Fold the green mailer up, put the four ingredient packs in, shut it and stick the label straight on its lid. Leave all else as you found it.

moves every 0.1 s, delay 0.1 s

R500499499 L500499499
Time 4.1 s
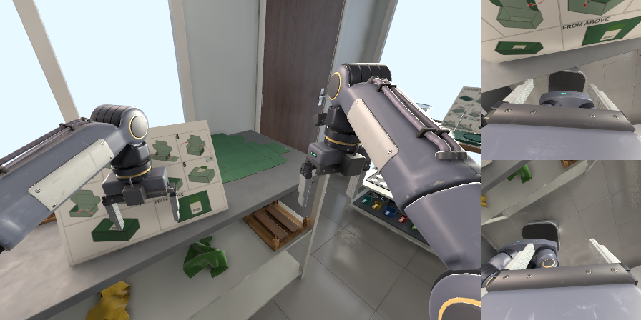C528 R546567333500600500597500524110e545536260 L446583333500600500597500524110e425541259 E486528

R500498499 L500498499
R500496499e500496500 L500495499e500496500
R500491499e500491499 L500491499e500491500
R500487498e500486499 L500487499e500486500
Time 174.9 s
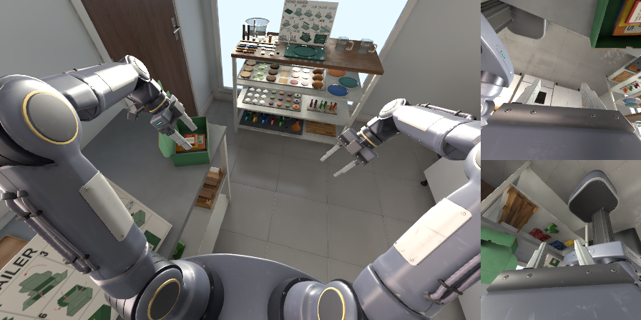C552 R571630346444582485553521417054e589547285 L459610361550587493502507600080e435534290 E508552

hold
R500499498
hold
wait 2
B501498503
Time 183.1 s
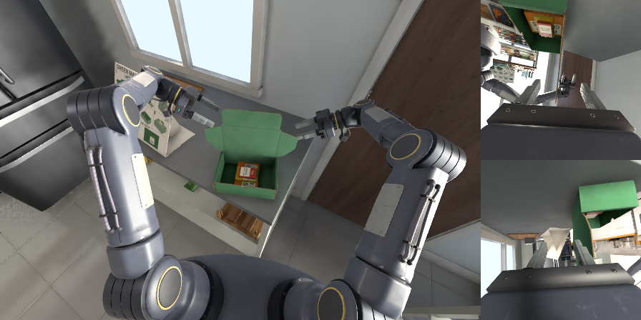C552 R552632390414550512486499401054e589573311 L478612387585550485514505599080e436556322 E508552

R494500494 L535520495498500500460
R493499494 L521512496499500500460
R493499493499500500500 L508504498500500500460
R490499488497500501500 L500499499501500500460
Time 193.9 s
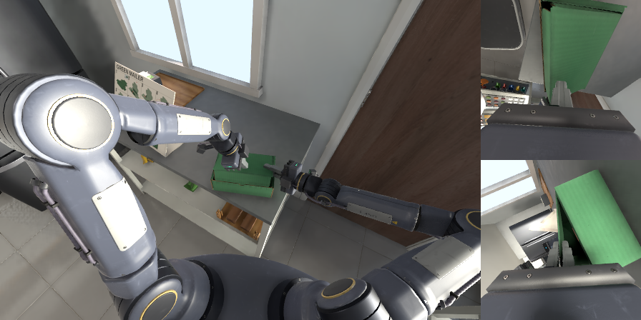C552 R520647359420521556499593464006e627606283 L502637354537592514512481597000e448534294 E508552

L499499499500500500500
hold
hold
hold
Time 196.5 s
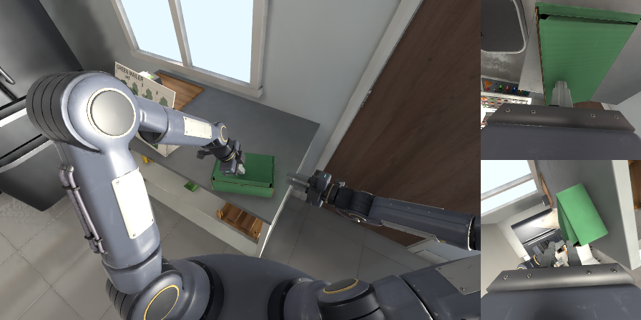C552 R539642345420522556500593464022e626579267 L499649353536592511514482597000e449538302 E508552

L499512496
L499510497
L499506498
L499500499
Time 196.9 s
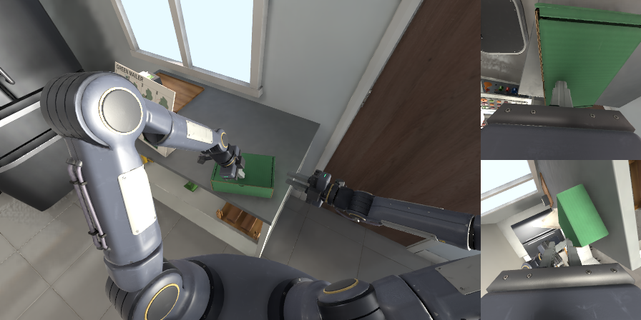C552 R539642345420522556500593464022e626580267 L499654353536592511514483597000e450539304 E508552

L499489499
L499479499
L500472500
L499473500
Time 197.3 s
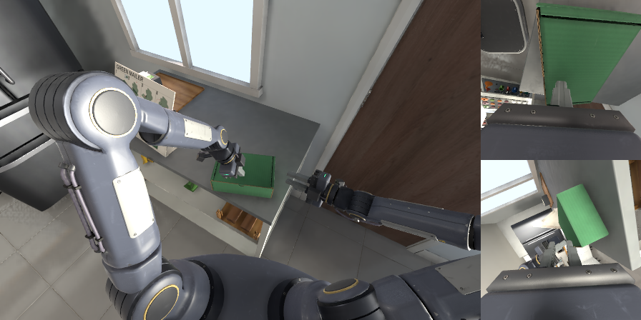C552 R539642345420521556500593464022e626580267 L499648353536592511514482597000e449537301 E508552

L499484499
hold
hold
hold
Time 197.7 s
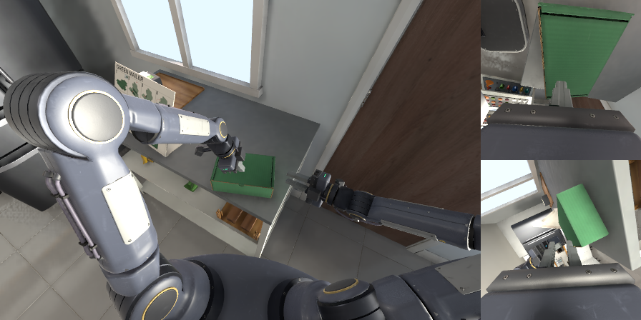C552 R539642345420522556500593464022e626580267 L499642353536593511514483597000e448535297 E508552

hold
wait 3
R502486510502507498503 L491496498
R506473521503514497500 L483493496
R506471520503514497500e510516482 L482492496
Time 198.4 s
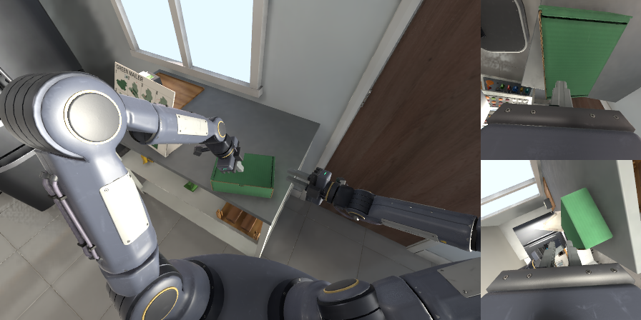C552 R540637350427522564498594466023e627581264 L496641352536592511514482597000e445534295 E508552

R505477515502511497500e504505491 L485494496
R505479514502510497500e489476503 L487495497
R505476517502512497500e470444513 L484495496
R507470522503516496500e457432515 L480493496
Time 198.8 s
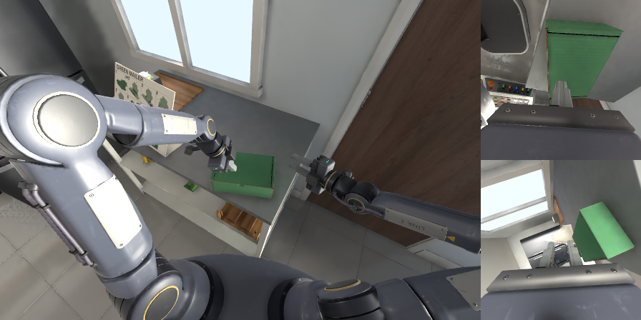C552 R542628356438523575497595469025e623572264 L490639351536592511514483597000e441533292 E508552

R509466525504518496500 L478492495
R510465525504518496500 L479492495
R510466524504518496500 L480492495
R510465524504518496500 L479492495
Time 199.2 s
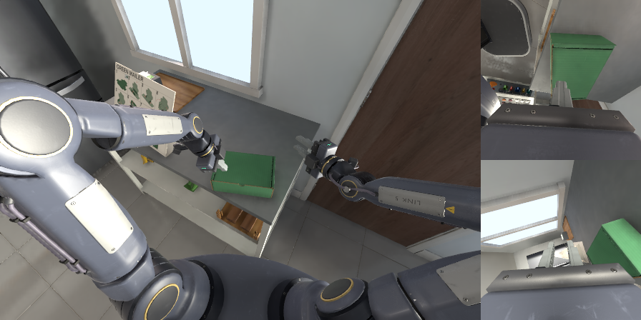C552 R546615366458522588496597474025e609554267 L483636350536592511514483597000e437533288 E508552

R507475517502514497500e460471502 L483494496
R505484510501509498500e463476502 L489496497
R503489506501506498500e466480501 L494497498
R502492505501505499500e467483502 L496498498
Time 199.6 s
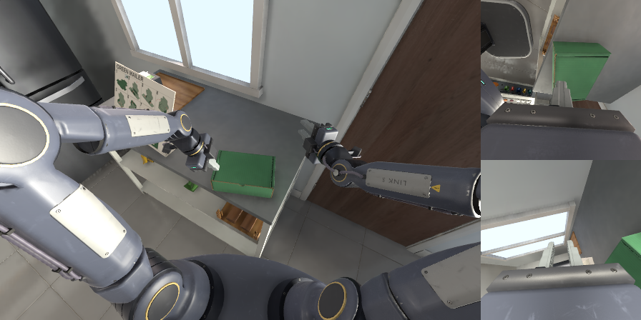C552 R549606373475520595497598478025e590539268 L477634348536592511514482597000e433532283 E508552

R502491505501504499500e465484501 L495498498
R502491505501504499500e464485501 L494497498
R502492505501505499500e463487501 L494497498
R503491505501505499500e461489501 L495498498
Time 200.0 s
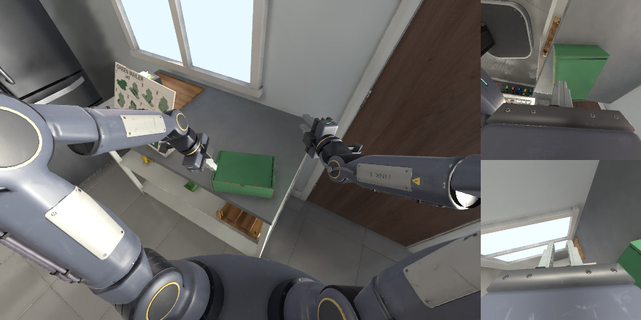C552 R549603375480519596496598480025e579534268 L475633348536592511514483597000e433532282 E508552

R503491506500505499500e456490501 L497498498
R504489505501505499500e450491501
R504488506501506498500e447494501
R504486506502506498500e449497500 L500500499
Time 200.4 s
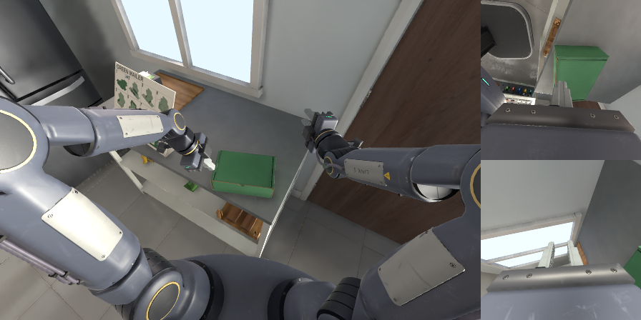C552 R551599378487519597496598481025e561530268 L474633348536592511514483597000e432532281 E508552

R504487506502506498500e452501501
R504487506502506498500e452504501
R506483511502509498500e436511503
R508474516502514497500e415524505
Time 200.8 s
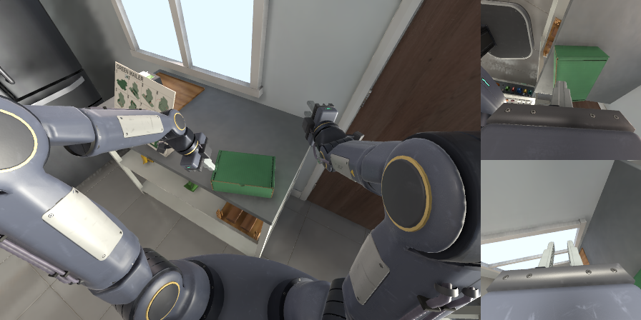C552 R553593382499517599497599483025e534531268 L474633348536593511514483597000e432532282 E508552

R505474514503512497500e427525504
R502484506e463516503
R503496500501502499500e489506502
R503500499
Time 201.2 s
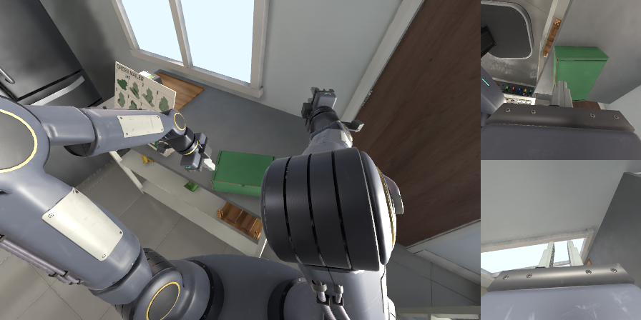C552 R554586386509514599498599486025e516538269 L474633348536592511514483597000e432532281 E508552

hold
hold
hold
R501500498
R502500498 L501499499
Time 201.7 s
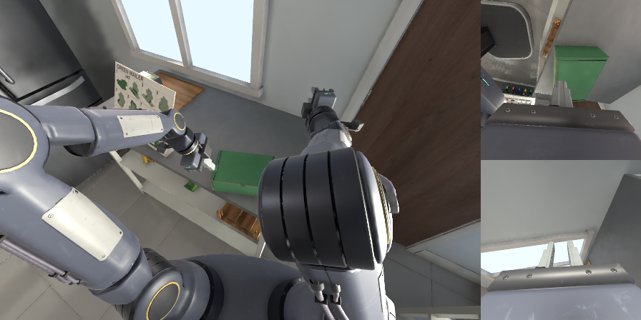C552 R554586386510514599499599486025e515538269 L474633348536592511514483597000e432532281 E508552

hold
hold
hold
B500501500
B499509499
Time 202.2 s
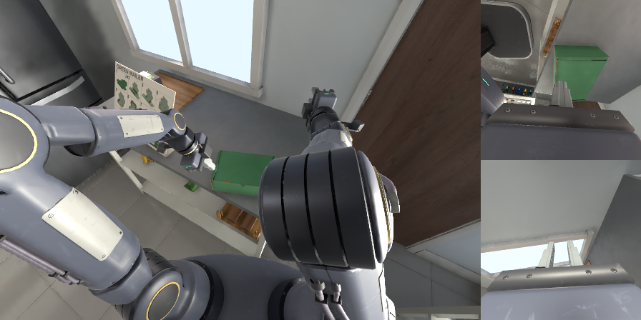C552 R555586386510514599499599486025e516538269 L474633348536592511514483597000e432532281 E508552

B497523499
B496539498
B494551497
L497500499 B494558496
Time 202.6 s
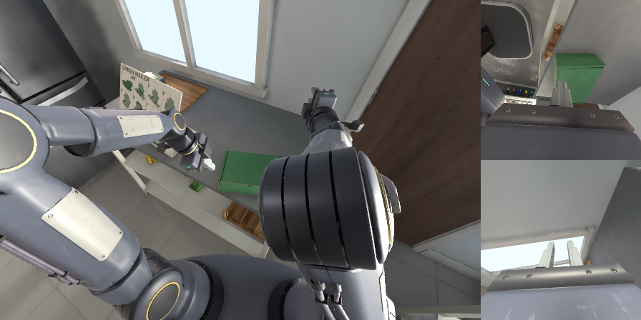C552 R554586386510514599499599486025e517538269 L473633348536593511514482597000e433532281 E508552

B493560496
B494556497
B495547498
B496535498
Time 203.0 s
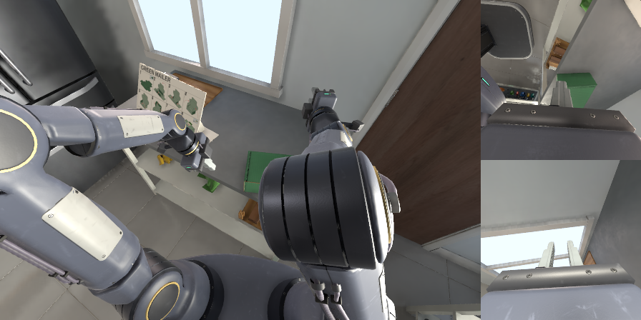C552 R555586386510514599499599486025e519538269 L475633348537592511514483597000e436532281 E508552

B498520499
B500507500
B501503500
B503507499
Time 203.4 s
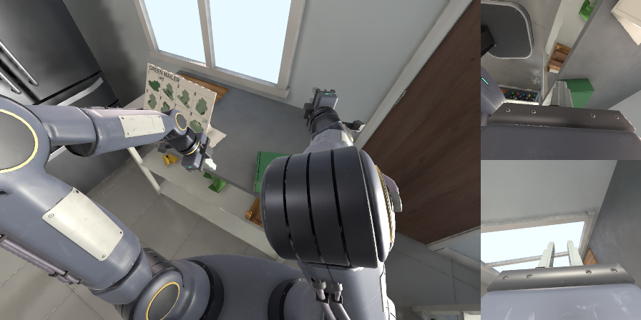C552 R555586386510514599499599486025e516538269 L475633348536593511514483597000e432532282 E508552

R497499499500500500500 B505513499
L496500500500500500500 B506518499
B507522499
B509526499
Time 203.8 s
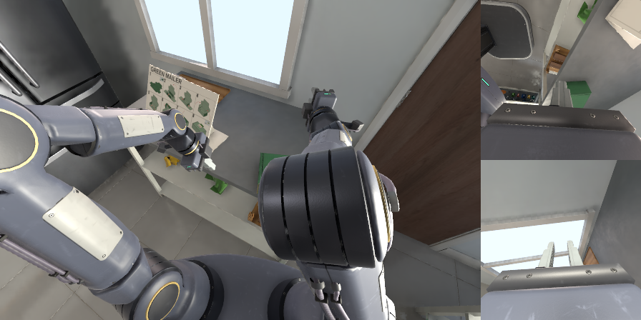C552 R555586386510514599499599486025e517538269 L474633348536593511514483597000e433532281 E508552

R500499498 B511530499
L500499499 B512534499
B514538499
B515541498
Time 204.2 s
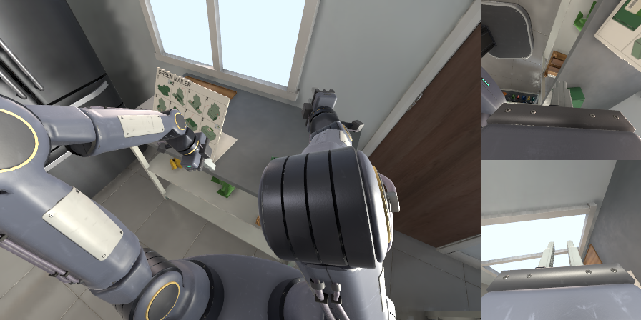C552 R555586386510514599499599486025e517538268 L474633348536593511514483597000e434532281 E508552

B516545498
B517549498
B519552498
B521556498
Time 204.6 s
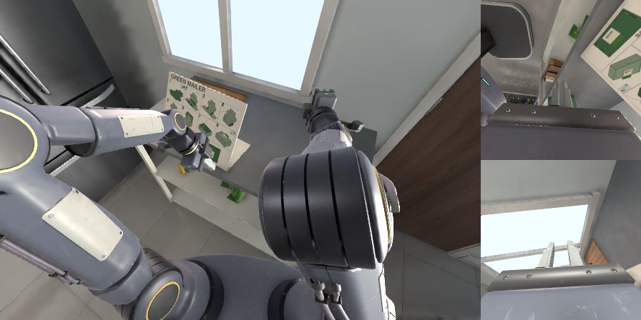C552 R555586386510514599499599486025e518538268 L474633348536593511514483597000e434532280 E508552

B522559498
B522561498
B522563497
B524566497
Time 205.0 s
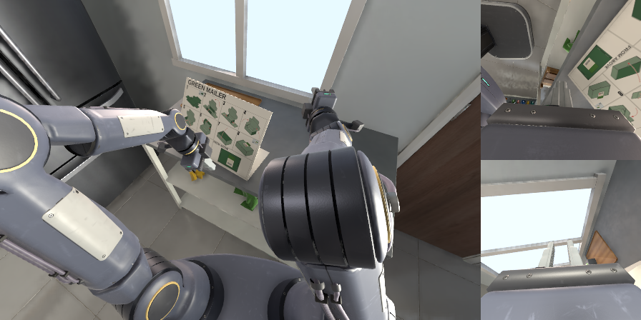C552 R555586386510514599499599486025e515538269 L474633348536593511514483597000e432532282 E508552

B525569497
B525569498
B525571497
B526572497
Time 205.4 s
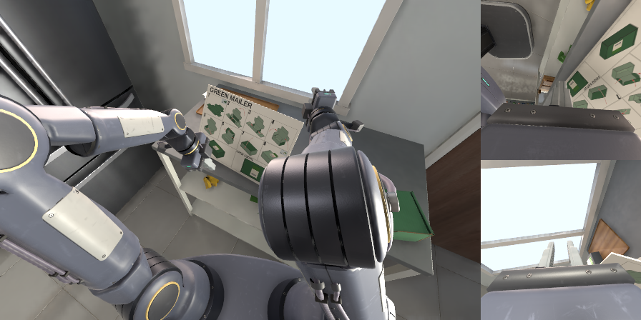C552 R555586386510514599499599486025e519538267 L474633348536593511514483597000e436532280 E508552

B527573497
B527574497
B527574497
B527574497
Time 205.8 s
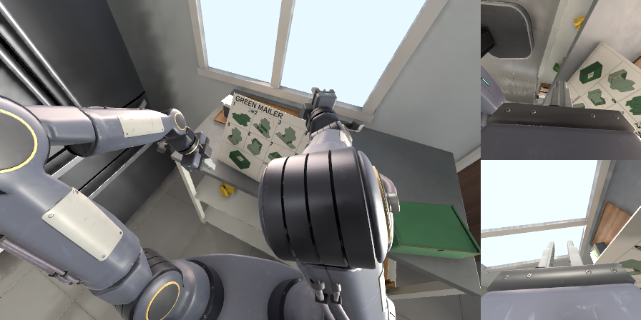C552 R555586386510514599499599486025e519538267 L474633348536593511514483597000e436532279 E508552

B526573497
B526572497
B527574497
B526572497
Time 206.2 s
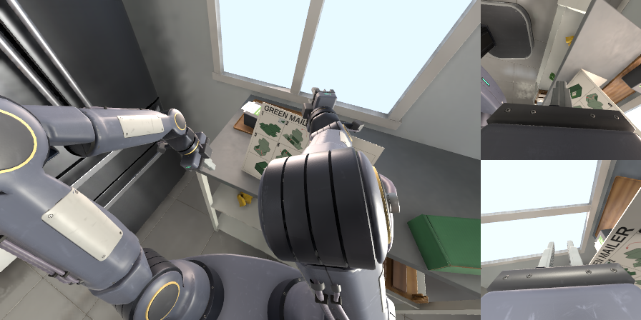C552 R555586386510514599499599486025e519538267 L474633348536593511514483597000e435532280 E508552

B525570497
B524568498
B524567498
B523565497
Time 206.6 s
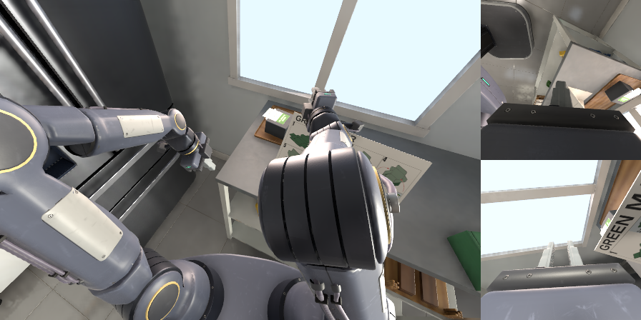C552 R555586386510514599499599486025e516538269 L474633348536593511514483597000e432532281 E508552

B523562497
B522560498
B521557498
B519554498
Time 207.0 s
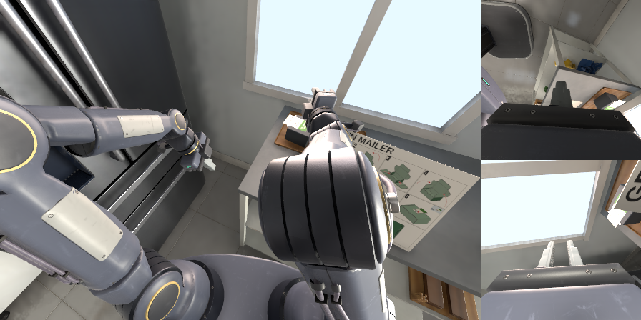C552 R555586386510514599499599486025e519538267 L474633348536593511514483597000e435532280 E508552

B518551498
B517548498
B517545498
B515540498
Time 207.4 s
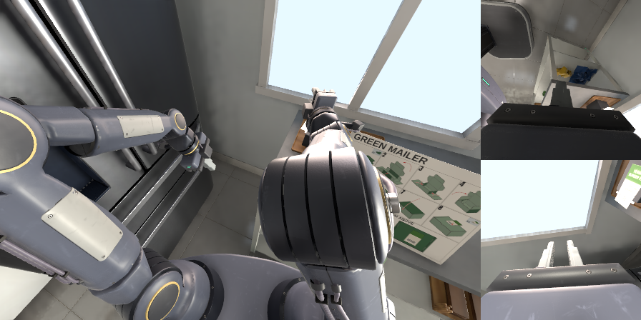C552 R555586386510514599499599486025e518538268 L474633348536593511514483597000e435532280 E508552

B513537499
B511533499
B510529499
B509525499
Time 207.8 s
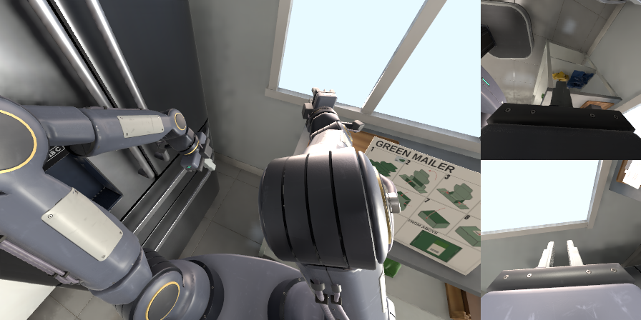C552 R555586386510514599499599486025e516538269 L474633348536593511514483597000e433532281 E508552

B508521499
B506516499
B504512499
B503507500
